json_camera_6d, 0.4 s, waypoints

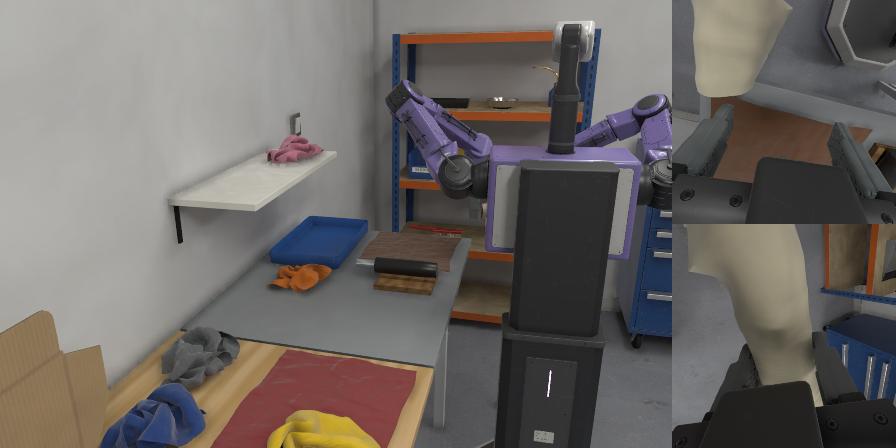R 648 -38 1919, 14 66 74, 20 -75 63, 52. L 457 -47 1908, 3 95 32, -24 32 -92, 94. Base. Camera 732, -3 -95 -32
{"right": {"position": [0.648, -0.038, 1.919], "rotation": [-0.969, -0.058, 0.242, 0.203, -0.747, 0.633], "gripper": 0.052}, "left": {"position": [0.457, -0.047, 1.908], "rotation": [0.970, 0.054, -0.236, -0.241, 0.316, -0.917], "gripper": 0.094}, "base": [0.000, 0.000, 0.000]}

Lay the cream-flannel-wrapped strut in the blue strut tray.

{"right": {"position": [0.647, -0.041, 1.917], "rotation": [-0.968, -0.054, 0.243, 0.201, -0.748, 0.633], "gripper": 0.043}, "left": {"position": [0.456, -0.046, 1.908], "rotation": [0.970, 0.057, -0.235, -0.241, 0.307, -0.921], "gripper": 0.094}, "base": [0.014, 0.000, 0.000]}
